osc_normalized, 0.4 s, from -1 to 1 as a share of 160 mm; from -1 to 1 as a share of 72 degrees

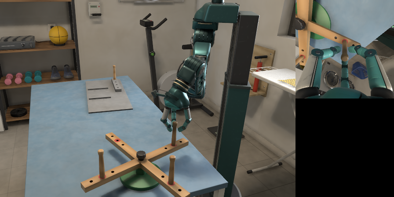R 177 547 161, 0 0 -100, -74 -67 0, 25, tips 0 -21 152, 18 10 152, -18 11 152. Base. Camera 133 1463 673, 15 -91 -40, -99 -17 2

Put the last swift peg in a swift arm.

[-0.001, 0.002, 0.024, 0.000, 0.000, 0.000, 0.57, 0.000, -0.004, 0.006, 0.000, 0.000, 0.000, 0.004, 0.000, 0.006, 0.000, 0.000, 0.000]
